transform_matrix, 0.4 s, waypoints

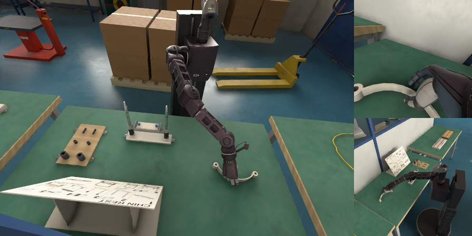R 708 29 22, 16 38 -91, 92 -39 0, 24, tips 13 21 104, 20 58 105, 5 58 105, -8 34 55, -18 33 50. Base. Camera 940 -336 741, -66 17 -73, 19 98 6
matrix: 0.357 0.921 0.158 0.708 0.840 -0.391 0.376 0.029 0.408 -0.002 -0.913 0.022; gripper: 0.024; thumb: 0.013 0.021 0.104; index: 0.020 0.058 0.105; middle: 0.005 0.058 0.105; ring: -0.008 0.034 0.055; little: -0.018 0.033 0.050
base: 0.000 0.000 0.000

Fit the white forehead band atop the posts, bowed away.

matrix: 0.357 0.920 0.159 0.708 0.840 -0.391 0.376 0.028 0.408 -0.001 -0.913 0.018; gripper: 0.018; thumb: 0.013 0.027 0.105; index: 0.018 0.055 0.106; middle: 0.003 0.054 0.106; ring: -0.008 0.034 0.056; little: -0.017 0.033 0.050
